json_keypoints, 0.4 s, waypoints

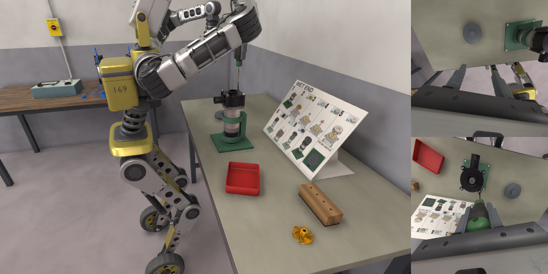R 425 -18 397, 0 0 -100, -29 96 0, 33. L 391 209 368, 0 0 -100, -45 -89 0, 58. Base. Camera -27 -910 565, 27 83 -49, 95 -32 -2
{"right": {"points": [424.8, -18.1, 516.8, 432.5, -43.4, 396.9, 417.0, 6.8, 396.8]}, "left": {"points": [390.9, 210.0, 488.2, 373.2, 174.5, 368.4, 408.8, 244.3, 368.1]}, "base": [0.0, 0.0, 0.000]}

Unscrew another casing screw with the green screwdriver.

{"right": {"points": [426.2, -18.0, 525.2, 429.2, -39.1, 405.2, 422.0, 2.9, 405.2]}, "left": {"points": [391.6, 210.2, 487.5, 373.8, 174.7, 367.7, 409.3, 244.5, 367.3]}, "base": [-0.2, 0.0, 0.000]}
